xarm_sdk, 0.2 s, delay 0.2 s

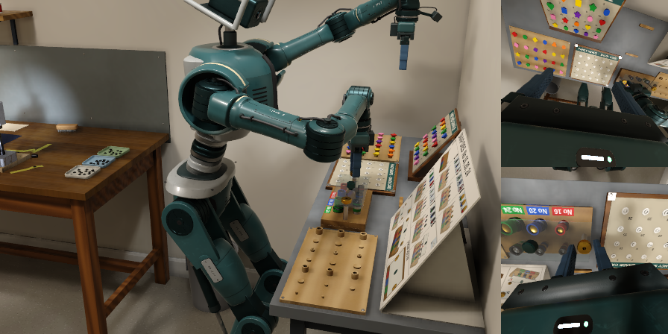R 396 -22 79, 0 0 -100, -24 97 0, 33. L 501 226 343, 0 0 -100, 0 -100 0, 110. Base. Camera 500 -1527 655, -25 90 -36, 97 26 -1
right.set_servo_cartesian([395.5, -21.9, 79.3, 180.0, -0.1, -166.0])
right.set_gripper_position(254)
left.set_servo_cartesian([500.9, 226.0, 343.0, -180.0, -0.1, 0.0])
left.set_gripper_position(850)
base.move(0.0, 0.0, 0.0)

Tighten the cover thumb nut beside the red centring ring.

right.set_servo_cartesian([395.6, -21.9, 87.3, 180.0, -0.1, -166.2])
right.set_gripper_position(563)
left.set_servo_cartesian([500.9, 226.1, 343.0, -180.0, 0.0, 0.0])
base.move(-0.1, -0.1, 0.0)
